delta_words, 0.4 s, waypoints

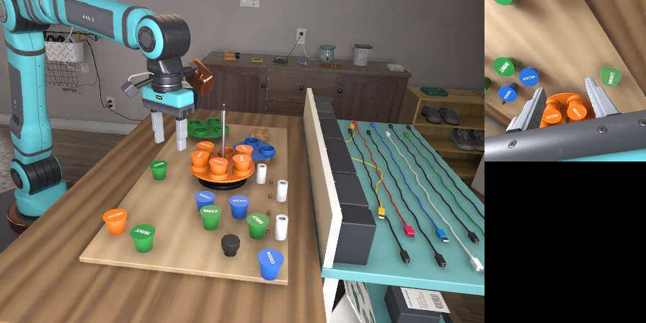R -150 323 730, 1 100 0, -83 0 56, 59. Camera 492, 2 45 89, 100 -4 0

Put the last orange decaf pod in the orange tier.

R left 96 down 70 near 126 cw 2
